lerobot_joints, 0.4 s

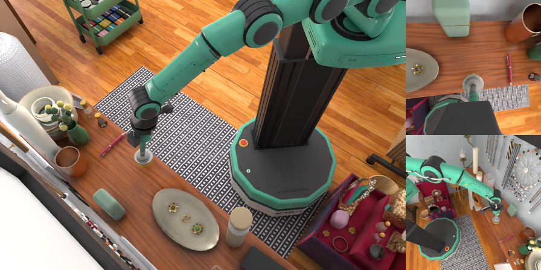R joints 73 81 2 41 -2 44 -27, 237 -625 57, 6 -21 -97, -71 -70 11, 0. Torso joints 796. Camera 662 -446 918, -49 2 -87, 9 100 -3
{"j1.pos": 72.7, "j2.pos": 80.9, "j3.pos": 2.3, "j4.pos": 40.8, "j5.pos": -1.7, "j6.pos": 43.6, "j7.pos": -26.8, "grip.pos": 0, "t1.pos": 796.3}

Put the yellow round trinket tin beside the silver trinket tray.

{"j1.pos": 68.3, "j2.pos": 86.5, "j3.pos": 0.5, "j4.pos": 35.8, "j5.pos": -1.5, "j6.pos": 46.0, "j7.pos": -22.5, "grip.pos": 0, "t1.pos": 796.2}
